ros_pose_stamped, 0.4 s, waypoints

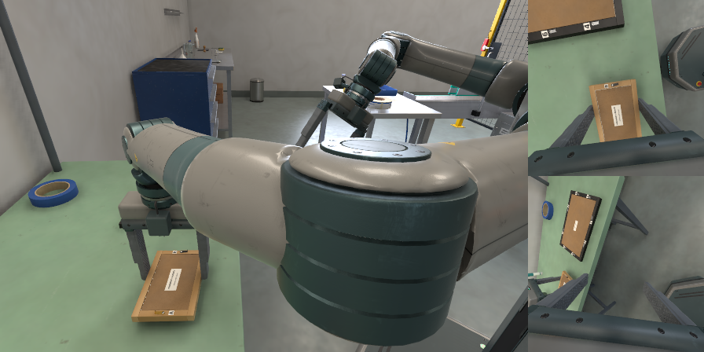R 498 162 143, 27 45 -85, -43 -73 -53, 128. L 555 582 35, -1 0 -100, -76 -65 0, 99. Camera 194 788 460, 53 -70 -48, -78 -62 3
right_pose: {position: {x: 0.4978, y: 0.1616, z: 0.1428}, orientation: {x: -0.928, y: 0.253, z: -0.073, w: 0.264}}
right_gripper: {position: 0.1280}
left_pose: {position: {x: 0.5553, y: 0.5820, z: 0.0349}, orientation: {x: 0.909, y: -0.416, z: -0.004, w: 0.001}}
left_gripper: {position: 0.0993}

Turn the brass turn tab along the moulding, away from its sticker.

right_pose: {position: {x: 0.4972, y: 0.1617, z: 0.1433}, orientation: {x: -0.928, y: 0.252, z: -0.073, w: 0.264}}
left_pose: {position: {x: 0.5550, y: 0.5830, z: 0.0169}, orientation: {x: 0.895, y: -0.446, z: -0.003, w: 0.002}}
left_gripper: {position: 0.0849}
